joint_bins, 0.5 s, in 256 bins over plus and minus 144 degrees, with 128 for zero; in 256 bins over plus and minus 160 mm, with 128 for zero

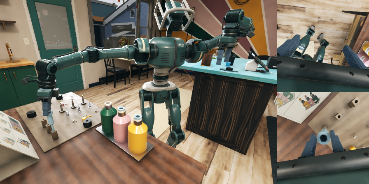R joints 61 86 -64 55 80 -79 -125, 342 -750 977, 3 -21 -98, -100 -9 -1, 35. L joints 128 38 -101 103 -59 95 -88, 401 142 1194, 0 0 -100, 47 -88 0, 110. Torso joints 435. Base. Camera 984 -482 1307, -89 25 -38, 26 97 2

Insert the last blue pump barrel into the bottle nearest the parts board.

130 128 129 128 127 126 128 0 128 128 128 128 128 128 128 255 128 128 128 128
